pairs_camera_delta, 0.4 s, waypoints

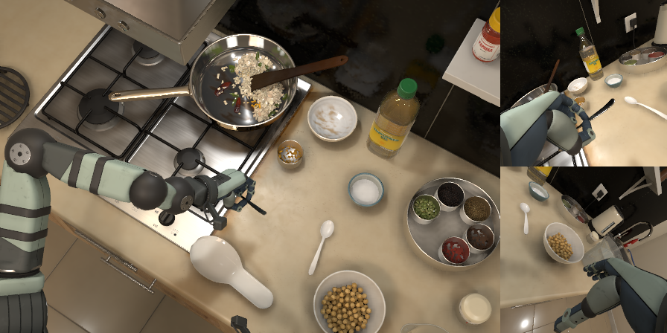R 89 365 1210, 2 39 92, 98 -21 7, 81, tips 13 -10 103, 18 89 104, 3 90 105, -11 90 102. L -6 72 1321, 40 53 75, -54 80 -27, 0, tips 15 -32 89, 16 -45 92, 5 -37 56, -9 -35 50. Camera 1388, -2 -39 -92

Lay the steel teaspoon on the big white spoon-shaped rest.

R: position x=+0 y=+0 z=+0 rotation rx=+0.1 ry=+0.0 rz=+0.0 | L: position x=-42 y=+131 z=+30 rotation rx=+6.2 ry=-17.7 rz=+9.5 thumb thumb_x=+1 thumb_y=-4 thumb_z=-2 index index_x=+1 index_y=+4 index_z=-2 middle middle_x=+0 middle_y=+0 middle_z=-1 ring ring_x=+0 ring_y=+0 ring_z=+0
